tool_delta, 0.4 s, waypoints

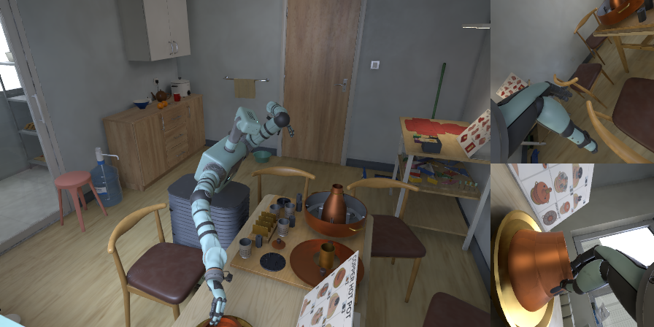R -111 830 648, -27 71 -65, 46 -50 -74, 12, tips 13 27 105, 18 51 105, 4 53 106. L 261 683 1948, 0 100 1, -88 0 47, 81, tips 13 10 103, 18 -89 104, 3 -90 105. Base. Camera 1658, -1 42 91, 100 1 0

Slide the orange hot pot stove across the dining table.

R500500500500500500488t502524490i499484494m500493496 L500500500 B500500500
